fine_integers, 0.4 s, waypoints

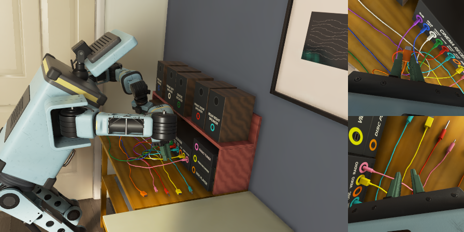R 506 -165 853, 20 -30 -93, -84 -54 -1, 22. L 491 122 932, 31 21 -93, 54 -84 -1, 17. Base. Camera -69 -1401 1537, 41 85 -33, 91 -40 9
50634,-16517,85283,25714,-14011,4905,2247,49105,12244,93242,-28587,-8312,-5501,1728,0,0,0

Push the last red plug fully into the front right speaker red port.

46741,-26459,84737,21342,-19095,4107,2247,54230,-823,88946,-30262,-3428,-5798,25,26,2,-2
